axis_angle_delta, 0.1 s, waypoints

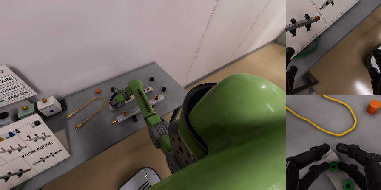R 605 -167 48, 46 51 -73, 75 -66 0, 10, tips 18 -13 145, 18 12 145, -18 16 146, -18 -16 146. L 347 431 109, 50 -35 -79, -73 -66 -18, 126, tips 18 74 147, 18 -74 147, -18 -74 147, -18 74 147. Base. Head -37 52. Camera 92 -45 749, 49 -37 -79, -60 -80 0

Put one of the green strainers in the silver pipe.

right position: 0.0 0.0 0.1; gripper: 1.5; thumb: 0.0 -0.3 0.2; index: 0.0 0.3 0.2; middle: 0.0 0.0 0.1; ring: 0.0 0.0 0.1
left position: 0.0 0.1 0.0
base: 0.0 0.1 0.0
head: 0.4 0.0
